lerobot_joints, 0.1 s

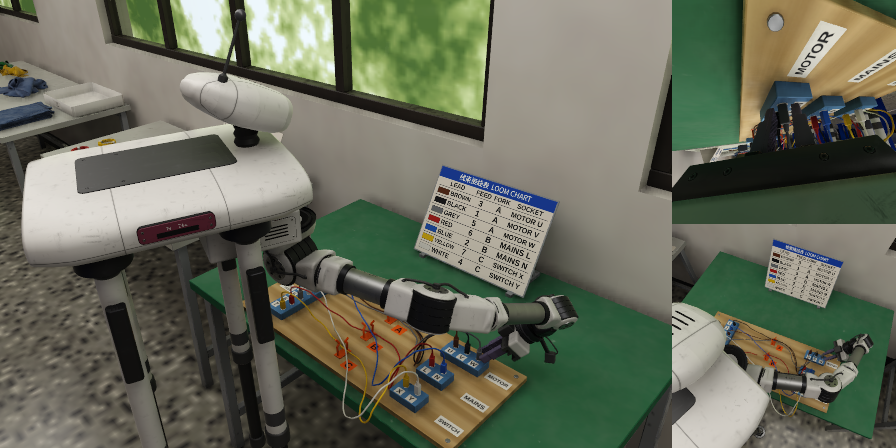R joints 62 90 -112 67 -51 103 42, 662 -213 62, -53 46 -71, -65 -76 -1, 21. Torso joints 673. Base. Camera -97 -1136 1080, 33 82 -48, 92 -40 -5
{"j1.pos": 61.9, "j2.pos": 89.7, "j3.pos": -111.5, "j4.pos": 66.9, "j5.pos": -51.3, "j6.pos": 103.3, "j7.pos": 41.8, "grip.pos": 19, "t1.pos": 673.2, "forward.pos": 0.0, "left.pos": 0.0, "turn_left.pos": 0.0}

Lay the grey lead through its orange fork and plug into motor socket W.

{"j1.pos": 61.7, "j2.pos": 89.8, "j3.pos": -111.5, "j4.pos": 66.8, "j5.pos": -51.2, "j6.pos": 103.5, "j7.pos": 41.8, "grip.pos": 24, "t1.pos": 673.1, "forward.pos": -0.1, "left.pos": 0.2, "turn_left.pos": 0.0}
